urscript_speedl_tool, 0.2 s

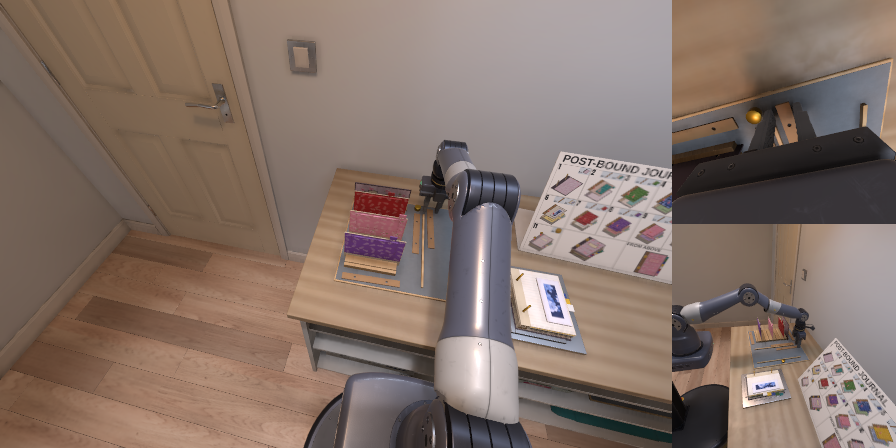R 320 704 649, 0 100 1, 98 0 -19, 28. Base. Camera 731, 0 77 64, 100 0 0

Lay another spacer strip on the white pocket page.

speedl(in_tool([-0.004, -0.001, 0.026, 0.00, 0.00, 0.00]), a=5)
rq_move(190)
set_base([0.000, 0.000, 0.00])
